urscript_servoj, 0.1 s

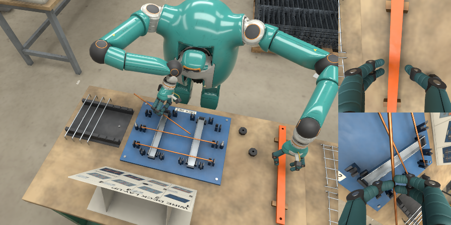R joints 99 46 -88 131 -112 93 -46, 381 -104 90, 39 -20 -90, 80 -40 44, 0, tips 0 -10 130, 12 7 131, -12 7 131. L joints 55 84 -50 90 -93 74 -70, 486 465 59, 16 0 -99, 0 -100 0, 44, tips 0 31 145, 12 -30 147, -12 -30 147. Torso joints 477. Base. Camera 1001 147 1045, -54 -18 -82, -26 96 -4
servoj([1.7320, 0.7941, -1.5342, 2.2791, -1.9581, 1.6289, -0.8040]) # right
rq_move(255) # right
set_thumb([0.000, -0.010, 0.130]) # right
set_index([0.012, 0.007, 0.131]) # right
set_middle([-0.012, 0.007, 0.131]) # right
servoj([0.9638, 1.4694, -0.8738, 1.5793, -1.6230, 1.2939, -1.2197]) # left
rq_move(167) # left
set_thumb([0.000, 0.031, 0.145]) # left
set_index([0.012, -0.030, 0.147]) # left
set_middle([-0.012, -0.030, 0.147]) # left
set_torso([0.477])
set_base([0.000, 0.000, 0.0000])

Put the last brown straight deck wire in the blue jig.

servoj([1.7474, 0.7082, -1.5212, 2.2648, -1.9695, 1.5977, -0.8891]) # right
set_thumb([0.000, 0.004, 0.119]) # right
set_index([0.012, -0.004, 0.124]) # right
set_middle([-0.012, -0.004, 0.124]) # right
servoj([0.9618, 1.4720, -0.8734, 1.5832, -1.6223, 1.2924, -1.2182]) # left
set_thumb([0.000, 0.030, 0.146]) # left
set_middle([-0.012, -0.029, 0.146]) # left
